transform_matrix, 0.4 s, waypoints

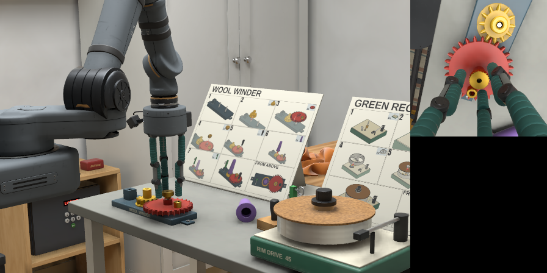R 435 10 68, 1 0 -100, 48 88 1, 38. Base. Camera -551 -1209 482, 66 73 -18, 74 -68 -2
matrix: -0.879 0.476 0.005 0.435 0.476 0.879 0.004 0.010 -0.003 0.006 -1.000 0.068; gripper: 0.038
base: 0.000 0.000 0.000

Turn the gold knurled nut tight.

matrix: -0.922 -0.386 0.001 0.436 -0.386 0.922 0.005 0.011 -0.003 0.004 -1.000 0.068
